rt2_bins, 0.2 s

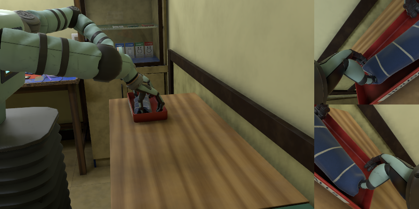R 502 158 828, 0 0 -100, 100 4 0, 42, tips 12 12 104, 18 67 105, 3 67 105. L 495 345 829, 0 0 -100, -100 -4 0, 42, tips 13 -12 104, 17 -67 105, 3 -66 105. Base. Camera 389 -828 1191, 13 94 -32, 99 -15 -3

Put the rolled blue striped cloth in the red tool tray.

0 128 128 130 128 128 128 122 128 128 128 128 128 128 128 128 128 128 128 130 128 128 128 121 128 128 128 128 128 128 128 128 128 128 128 128
